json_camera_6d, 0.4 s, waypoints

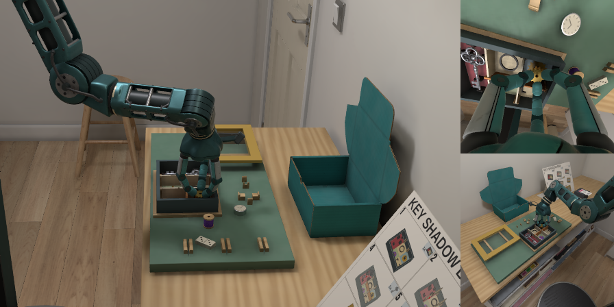R -70 81 1440, -5 89 46, -15 44 -88, 15, tips 0 -16 152, 15 9 153, -13 8 153. Base. Camera 803, 5 -89 -45
{"arm": {"position": [-0.070, 0.081, 1.440], "rotation": [0.987, 0.118, -0.112, -0.153, 0.444, -0.883], "gripper": 0.015, "thumb": [0.000, -0.016, 0.152], "index": [0.015, 0.009, 0.153], "middle": [-0.013, 0.008, 0.153]}, "base": [0.000, 0.000, 0.000]}

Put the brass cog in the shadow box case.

{"arm": {"position": [-0.070, 0.085, 1.442], "rotation": [0.987, 0.118, -0.113, -0.154, 0.443, -0.883], "gripper": 0.000, "thumb": [0.000, -0.005, 0.147], "index": [0.000, 0.000, 0.144], "middle": [0.003, -0.001, 0.144]}, "base": [0.000, 0.000, 0.001]}
